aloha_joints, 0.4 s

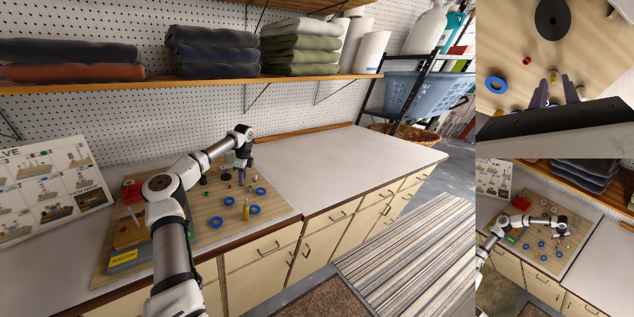R joints -8 98 86 71 83 97 71, 789 -285 47, 0 1 -100, 72 -70 -1, 29. Torso joints 623. Base. Camera 253 -35 505, 79 -33 -51, -39 -92 0
[-0.146, 1.718, 1.498, 1.237, 1.453, 1.693, 1.241, 0.26, 0.623, 0.000, 0.000, 0.000]

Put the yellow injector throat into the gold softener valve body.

[-0.146, 1.717, 1.499, 1.236, 1.454, 1.693, 1.242, 0.00, 0.623, 0.000, 0.000, 0.000]
